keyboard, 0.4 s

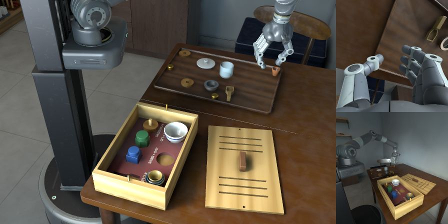R 423 814 1306, -4 100 -1, -100 -4 -2, 46, tips 0 -36 176, 30 33 178, 0 33 178, -30 33 178. Base. Camera 936, 0 64 77, 100 -1 0

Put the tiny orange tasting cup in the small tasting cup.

> d45 f19 w55 q7 x1
